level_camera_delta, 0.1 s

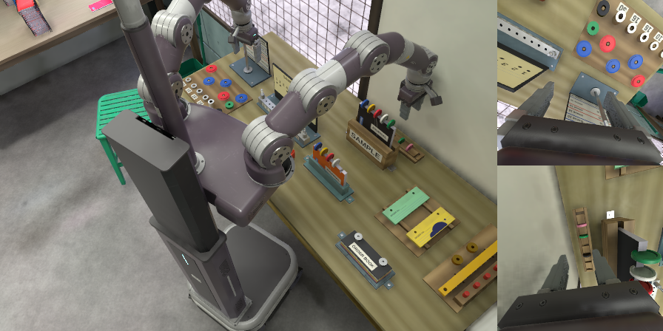R 419 1052 936, 7 100 5, -81 9 -59, 46. L -120 1051 1287, 0 100 0, -80 0 61, 94. Base. Camera 1239, -9 81 58, 99 11 0

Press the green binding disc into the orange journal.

R499544500499500501500 L500500500 B500500500
